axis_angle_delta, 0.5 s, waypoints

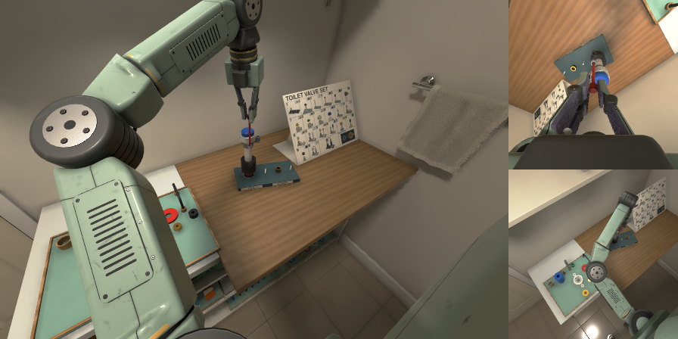R 696 -312 1102, 11 -12 -99, 73 68 -1, 13. Base. Camera 228 -44 1343, 65 -40 -64, -52 -85 0

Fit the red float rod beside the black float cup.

position: 0.0 0.0 -5.1; gripper: 1.0
